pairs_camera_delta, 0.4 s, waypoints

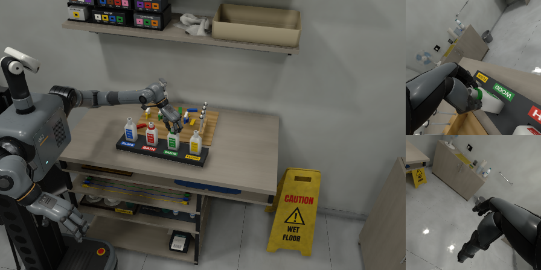R -400 264 1015, -4 79 61, 99 13 -11, 96, tips 17 -13 122, 29 106 123, 6 107 125, -18 107 121. L -151 -24 1785, 7 76 65, -81 -34 48, 28, tips 16 -20 124, 25 -64 124, 6 -66 124, -14 -43 56. Base. Camera 2051, 4 -79 -61

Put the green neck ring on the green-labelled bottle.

R: position x=+0 y=+0 z=+0 | L: position x=+0 y=+2 z=+1 rotation rx=-0.2 ry=-0.1 rz=+0.2 grip=+6 thumb thumb_x=+0 thumb_y=+4 thumb_z=+0 index index_x=+0 index_y=-3 index_z=+0 middle middle_x=+0 middle_y=-3 middle_z=+0 ring ring_x=+0 ring_y=+1 ring_z=+0 | base forward=+0 left=+0 turn_left=+0.0
